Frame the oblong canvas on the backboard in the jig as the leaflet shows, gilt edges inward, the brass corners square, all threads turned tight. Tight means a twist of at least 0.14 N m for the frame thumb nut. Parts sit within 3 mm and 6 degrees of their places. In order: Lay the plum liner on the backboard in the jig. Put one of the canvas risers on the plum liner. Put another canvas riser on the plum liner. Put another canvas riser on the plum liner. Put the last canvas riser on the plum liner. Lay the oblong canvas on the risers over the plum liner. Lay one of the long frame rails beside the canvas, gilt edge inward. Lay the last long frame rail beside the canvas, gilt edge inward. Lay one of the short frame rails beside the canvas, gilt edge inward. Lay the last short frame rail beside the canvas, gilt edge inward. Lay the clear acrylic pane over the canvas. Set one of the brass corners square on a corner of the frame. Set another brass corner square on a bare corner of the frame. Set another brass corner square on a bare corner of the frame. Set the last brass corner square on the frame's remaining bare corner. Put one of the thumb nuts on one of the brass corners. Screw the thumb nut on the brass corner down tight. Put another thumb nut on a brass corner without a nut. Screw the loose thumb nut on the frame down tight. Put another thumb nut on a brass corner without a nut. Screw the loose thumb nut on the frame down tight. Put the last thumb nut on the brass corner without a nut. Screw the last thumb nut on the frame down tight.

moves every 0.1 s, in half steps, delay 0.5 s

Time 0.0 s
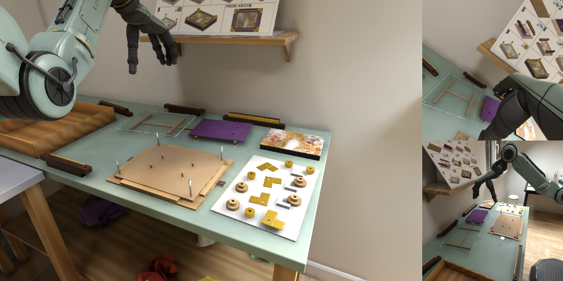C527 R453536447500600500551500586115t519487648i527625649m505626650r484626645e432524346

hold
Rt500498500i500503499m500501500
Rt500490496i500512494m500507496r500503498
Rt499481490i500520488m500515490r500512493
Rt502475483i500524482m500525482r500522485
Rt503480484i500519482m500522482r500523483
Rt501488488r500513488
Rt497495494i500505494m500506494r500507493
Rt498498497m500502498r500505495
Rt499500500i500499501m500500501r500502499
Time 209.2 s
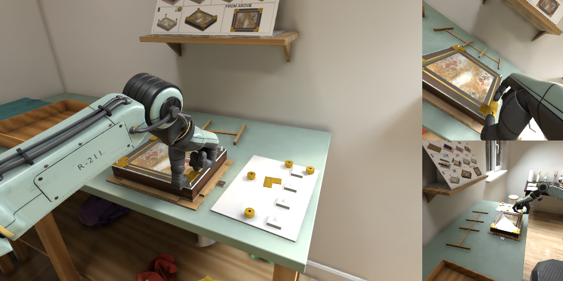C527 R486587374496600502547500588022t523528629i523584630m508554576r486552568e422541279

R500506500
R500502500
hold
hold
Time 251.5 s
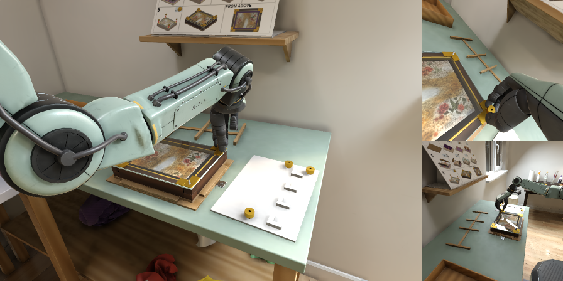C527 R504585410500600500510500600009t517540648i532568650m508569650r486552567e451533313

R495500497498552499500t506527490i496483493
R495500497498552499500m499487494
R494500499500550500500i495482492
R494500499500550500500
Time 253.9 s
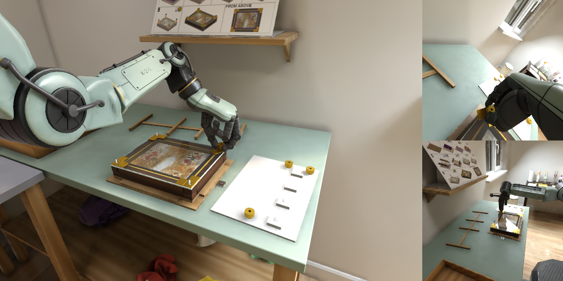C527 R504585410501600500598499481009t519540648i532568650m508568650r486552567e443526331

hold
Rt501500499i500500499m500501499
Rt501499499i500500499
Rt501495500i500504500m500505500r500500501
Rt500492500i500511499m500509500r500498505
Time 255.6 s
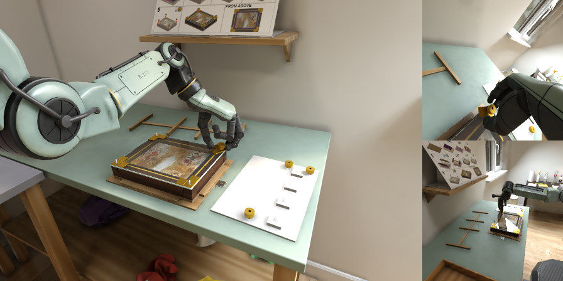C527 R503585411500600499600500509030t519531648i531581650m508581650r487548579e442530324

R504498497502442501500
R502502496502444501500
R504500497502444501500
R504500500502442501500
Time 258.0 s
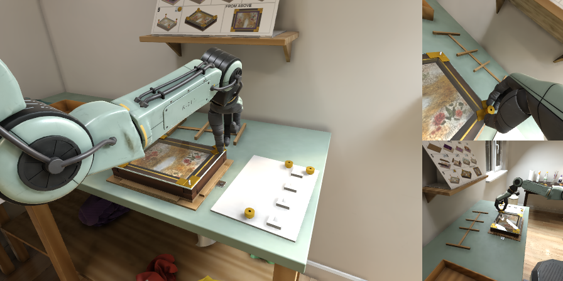C527 R504585411500600500518500598017t519537649i531572650m508574650r487548580e450533313

R499500497500522500500t501509498i499495498m500497498r500500499
R498502495500540500500t502518495i498490497m500493496r500500496
R497500496500550500500t502524492i498487495m499489494
R497500496500552500500t502521493r500500496
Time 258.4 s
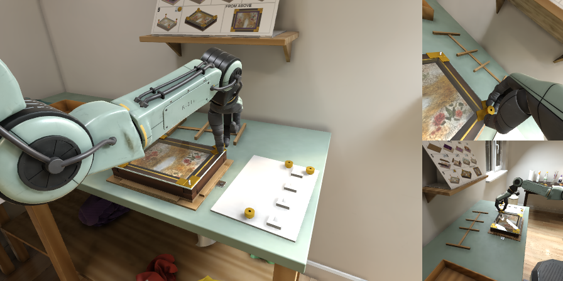C527 R504585411500600500518500598015t519535649i531571650m508568650r487548580e450533313

R496500498500550500500r500500497
R496500500500550500500r500500497
R497500501501552498500i497488496r500501497
R501498503499548497500r500501497
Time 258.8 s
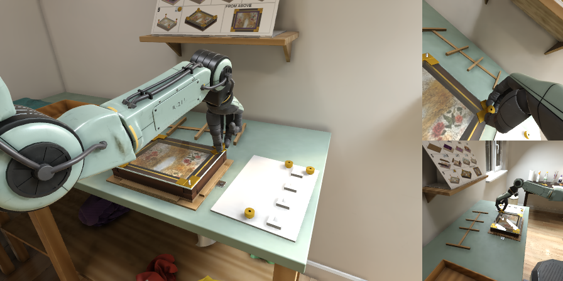C527 R504585410500600500538500592011t520539648i531571650m508568650r487548577e447534312

R501498503498530499500
Rt503520493r500501497
hold
hold
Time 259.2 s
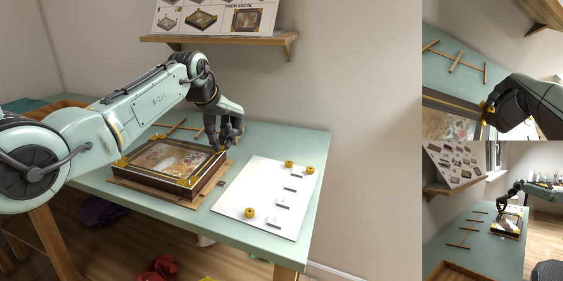C527 R504585410500600501574500567010t519540648i531569649m507568649r487549573e442535312

R497500501500522500500t504524491i497487495m500489494r500501498
R496500500500544500500t504525491
R496500500500550500500i497486495m500488494r500501499
R495500502500550500500
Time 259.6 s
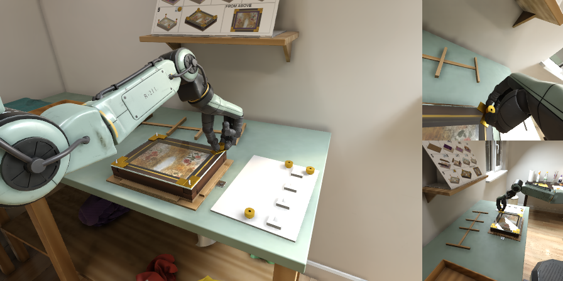C527 R504585410500600500582500557010t519539648i531569650m507568649r487550569e442534314

R496500503500552500500
R496500503500552500500
R498500504497550501500
R501500503497546501500
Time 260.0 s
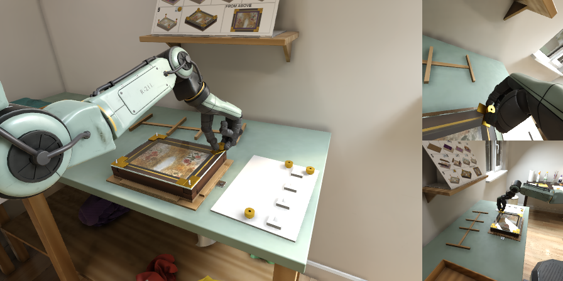C527 R504585410500600500593500538010t519540648i531569650m508568649r487551567e441534316

R501498503500530500500
hold
hold
R498500504499520502500
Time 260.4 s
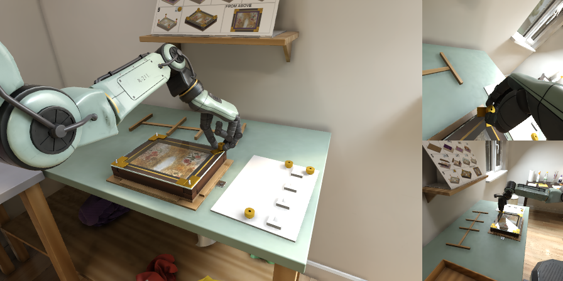C527 R504585410501600501600499499010t519540648i531570650m508568649r487551567e442530324

R496500504500542500500t503521493i498487495m499489495
R496500504500550500500t503523492
R497500505499552502500t504524491i497486494m499488494
R497500505499552502500
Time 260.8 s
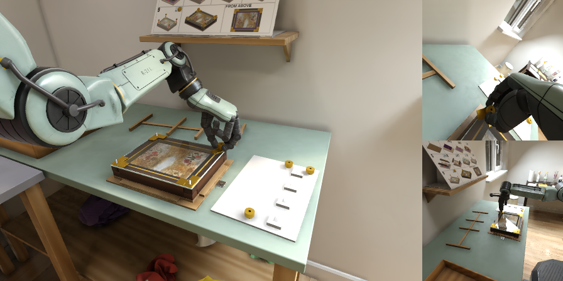C527 R504585411501600500598500482010t519540648i531569650m508568649r487551567e443526331

R500500504499550502500
R501500503499546502500
R502500501500542500500
R502500501500532500500
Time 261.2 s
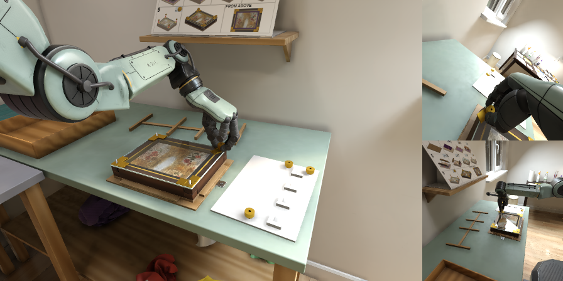C527 R504585411501600500586500448009t519540648i531569650m508568650r487551567e447518342

R502500501501516503500
hold
R500498500500500500500
hold
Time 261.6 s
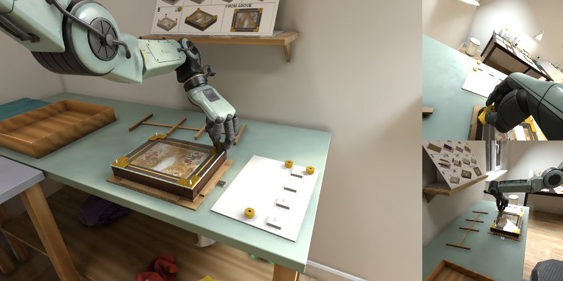C527 R504585411501600500565499424009t519540648i531570650m508568649r487551567e451509352

R502500501
hold
hold
Rt502512496i498492497m500494497
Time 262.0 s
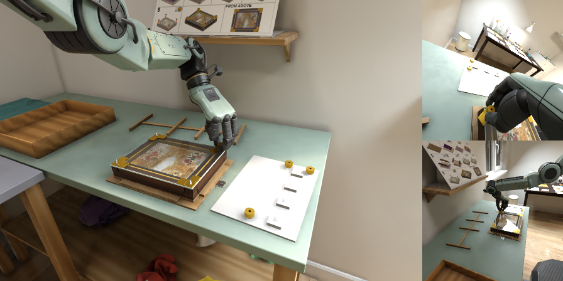C527 R504585411500600500557500418009t519540648i531570650m508568649r487551567e454502357

Rt500501500i500499500m500499500
Rt500499500i500501500m500501500
hold
Ri500501500m500501500
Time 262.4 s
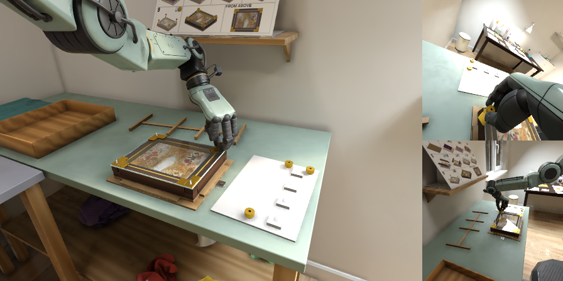C527 R504585411500600500557500418011t519539648i531570650m508569650r487551567e454502357

Rt501500500i500501500m500501500
Rt500496500i500505500m500505500r500500501
R500500500t500491500i499510499m500512499r500498506
Ri500508499m500513499r500497508
Rt500497500i500504500m500506500r500497508
Rt500501501m500500501r500499506
Rr500500504
hold
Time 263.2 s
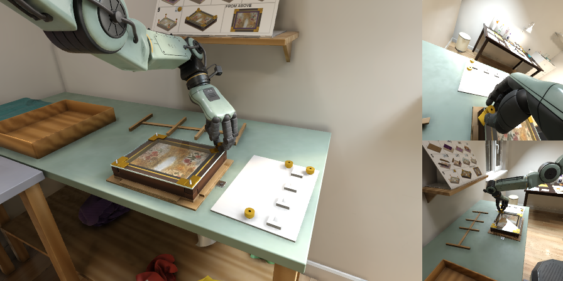C527 R504585411500600500557500418016t519537648i531573650m508572650r486551567e454502357

hold
R500500500500492500500
R497500501500474500500
R495500502500462500500
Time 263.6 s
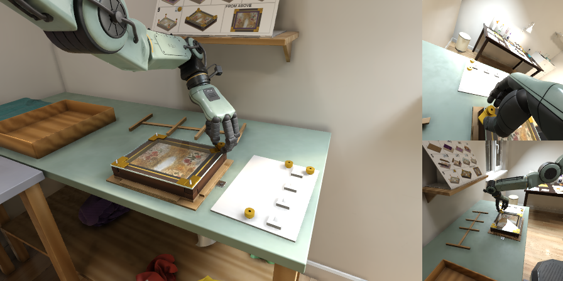C527 R504585411500600500557500418031t519531649i531581650m508582650r487548578e454502357

R495498502500460500500
R495498502500452500500t500500499
R498500499500444500500
R500498496501438498500
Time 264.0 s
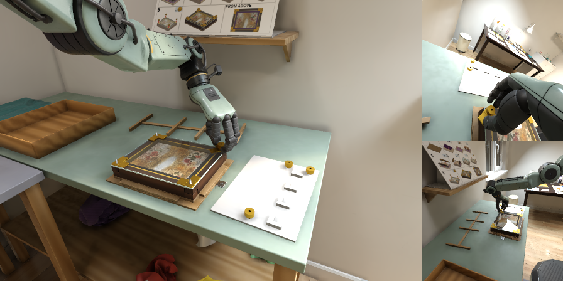C527 R504585411500600500559500419030t519531649i531581650m508581650r487548579e453503356

R500496496501432498500
R500498496501430498500t500500501
R500500496502428501500
R500502496502430501500
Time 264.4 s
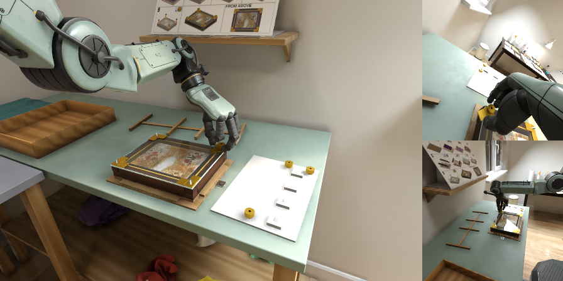C527 R503584412499600500585500447030t519532648i531581650m508581650r487548579e446519342

R502500496503432499500
R501500498503434499500
R502500496502438501500
R502500496502440501500
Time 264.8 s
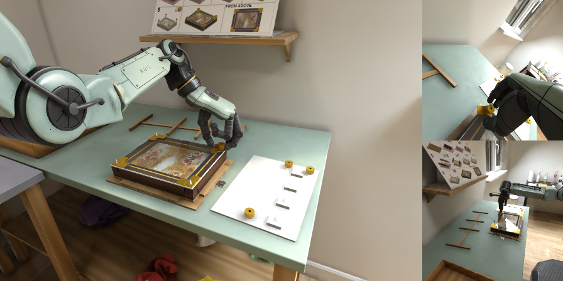C527 R503584411500600499599500489030t519531648i531581650m508581650r487548579e443527330

R503502499502442501500
R503502499500444500500
R503500499502446501500
R503500499502446501500
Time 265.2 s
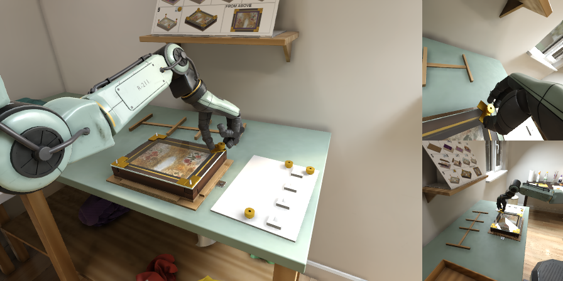C527 R503584410500600499588500547030t519532649i531581650m508581650r487548579e441534314

R504500500501444503500
R504500500501444503500
R504500500499442502500
R504500500499440502500
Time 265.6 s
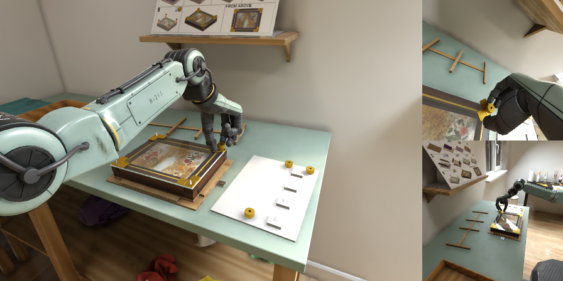C527 R503584410501600499559500580030t519532649i531581650m508581650r487548579e444535310

R504500500499436502500
R504500502499432502500
R504500502499430502500
R504500502499428502500
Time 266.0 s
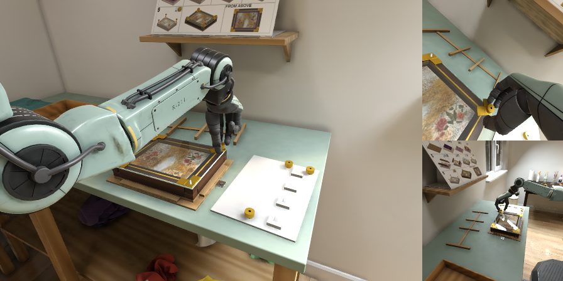C527 R504584409501600500526500597030t519532649i531581650m508581650r487548579e448534311

R504498502499430502500
R502498501499436502500
R498498504499444502500
R497498505499452502500
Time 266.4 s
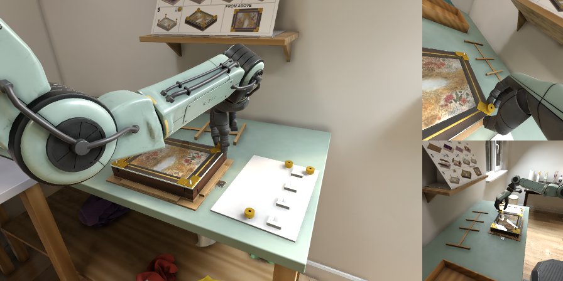C527 R505584410501600500470501595030t519532649i531581650m508581650r487548579e461526321

R496498504497456501500
R496498503497470501500
hold
hold
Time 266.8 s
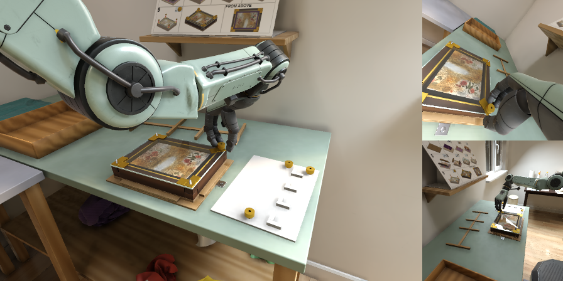C527 R505584410501600501427500568030t519532649i531581650m508581650r487548579e473514332

hold
hold
hold
R499504502t500502500m500499500
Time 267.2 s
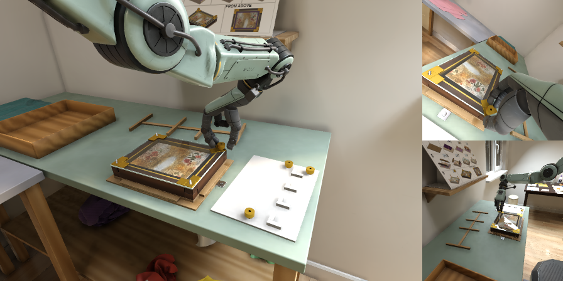C527 R505584411500600500411500546030t519532649i531581650m508581650r487548579e478504340

R497508501t500506500i500496500m500495500
hold
Rt500506500i500496500m500495500
Rt500506500i500496500m500495500
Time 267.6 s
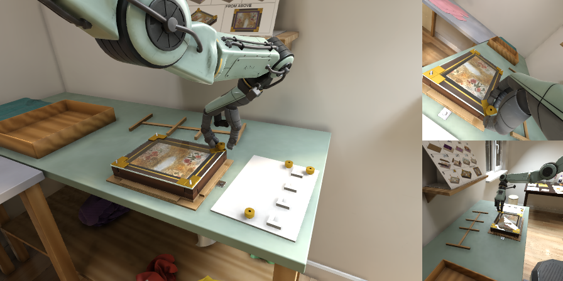C527 R505584411500600500411500546030t519532649i531581650m508581650r487548579e478504340

Rt500500499i500496500m500495500
Ri500495500m500495500
Ri500495500m500499499
Ri500495500
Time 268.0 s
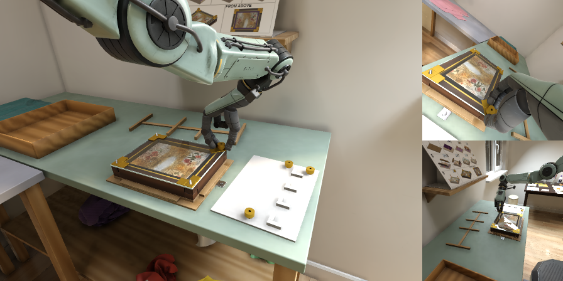C527 R504585411500600500411500546021t519537649i531577650m508577650r487548579e479503341

Rt501505499i499499499m500497499
Rt501514497i499496498m500493498r500500498
R503502499500502500500i499495498r500500496
R503500499500518500500t502515496i499493498m500493497
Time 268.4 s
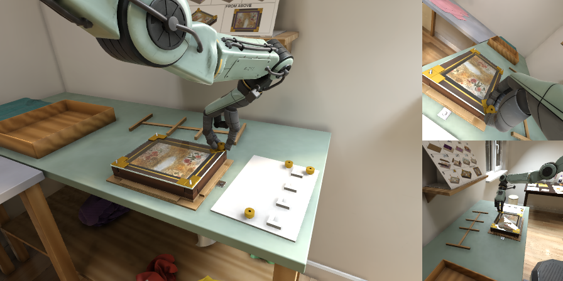C527 R504585411500600500411500546016t519537649i531572650m508572650r487548579e478503341

R502500496500536500500t502516495i498492497m499491496r500500497
R502500496501546498500t502518494i498490497m499490496r500500497
R501500498501548498500t502520493i498489496m499489495r500500497
R501500498500548500500t502521493m500489495r500501497
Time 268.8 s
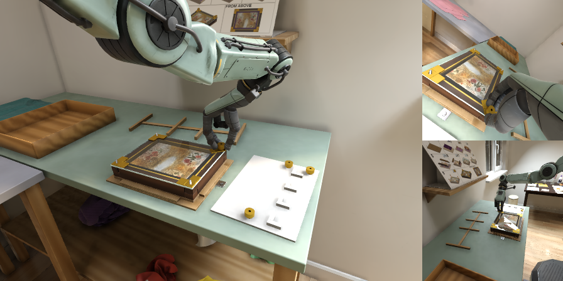C527 R504585411500600500411500546013t519539648i531571650m508571650r487548578e479504340

R499500497502548501500m500489495r500501497
R499500497501550498500t501520493r500501497
R499500497500550500500
R499500497500548500500r500501498
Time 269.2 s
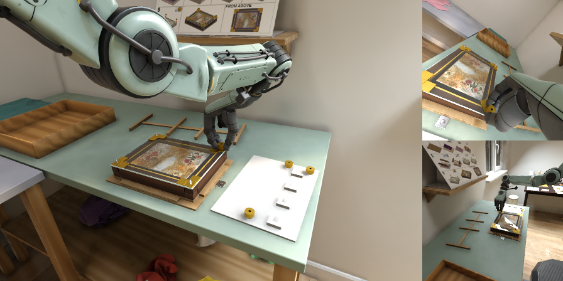C527 R505585411500600500427501569011t520540648i531571650m507570650r487548573e471516331

R498500499501548498500
R498500499501548498500
R498500499500548500500r500501499
R497500501500550500500
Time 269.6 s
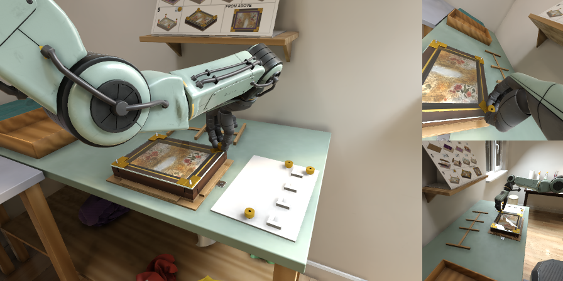C527 R505585410500600500458500591010t520541648i531571650m508570649r487550570e462525322

R498500504501548498500
R498498504501532498500
hold
hold
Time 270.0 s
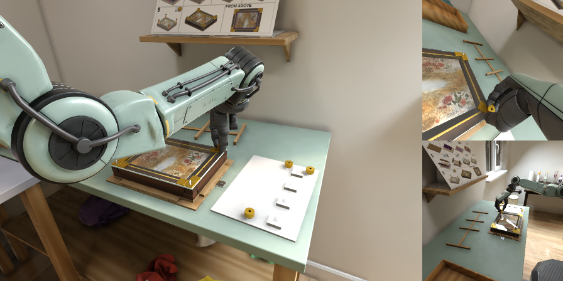C527 R504585410500600500493500600010t520541648i531571650m508570649r487550568e454531315

R497498501500522500500
R496498498500544500500t501523491i497488496m499488494
R496500500500550500500t501524491m499487494
R496500500500550500500
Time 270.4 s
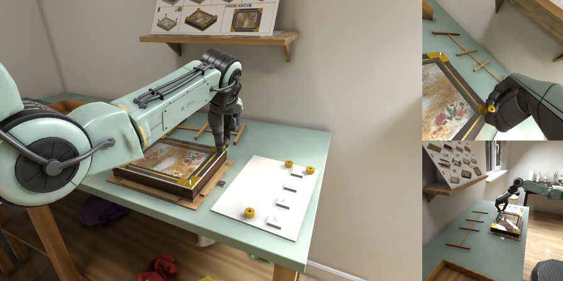C527 R504585410500600500521500598010t520540648i531570649m508570649r486551567e450533313

R496498500500552500500i498487495
R497500501500552500500
R498500504498550499500
R498498504498546499500
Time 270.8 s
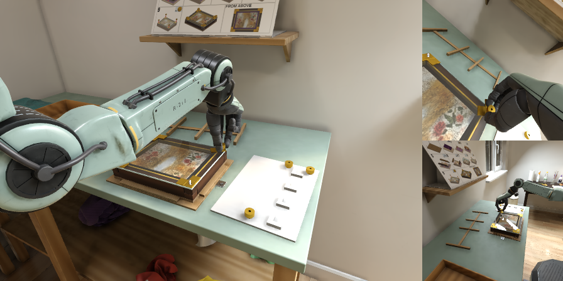C527 R504585410500600500542500591010t520541648i531571650m507570649r486551567e445535311

R500498504501530498500
hold
hold
hold
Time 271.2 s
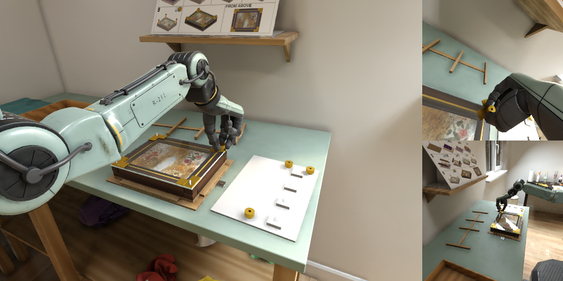C527 R504585410500600501570500571010t520541648i531570650m507569649r486551567e443535311

R498498499500478500500t500524491i498489496
R497498496500458500500
R498498495500452500500
R499498497500452500500
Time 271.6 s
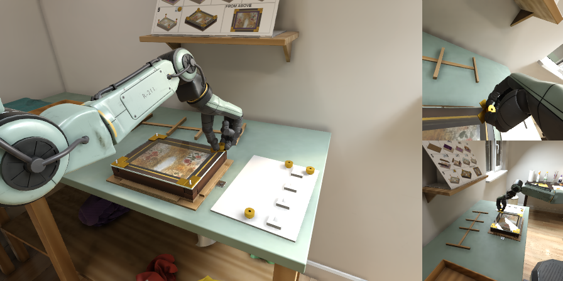C527 R504585411500600501584499553010t520541648i531570649m507569649r486551567e442534314

R499498497499452502500
R501498498499452502500
R501500498500452500500t499522491i497488495m500486493
R501498498500450500500
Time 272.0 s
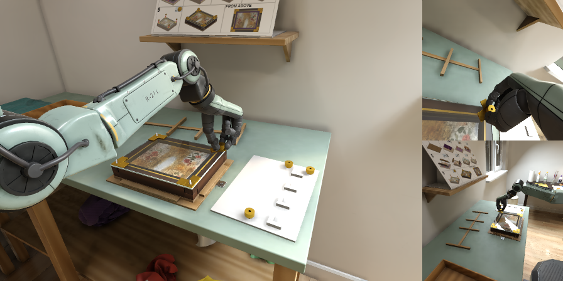C527 R504585411500600500575499566009t520541648i531570649m507569649r486551567e442535312

R501498498500450500500
R501498498499452502500
R501498498499452502500
R501498498499452502500
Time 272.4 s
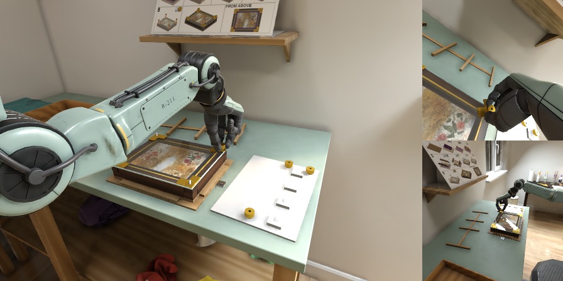C527 R504585410500600500542500591009t520541648i531570649m507569649r486551567e446534311

R501498498499452502500
R501498498500452500500
R501498498500452500500t498522492
R503498499499452502500
